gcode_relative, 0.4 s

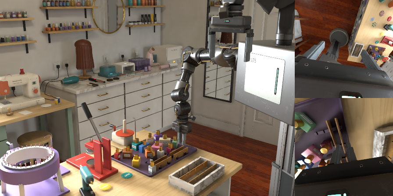R 200 -554 102, -1 0 -100, -45 89 0, 18. L 400 148 724, 0 0 -100, 45 -89 0, 110. Base. Camera 981 989 881, -33 -90 -28, -94 35 -1

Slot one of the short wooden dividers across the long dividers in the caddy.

T1 G91 G1 X-0.5 Y-6.3 Z0.1
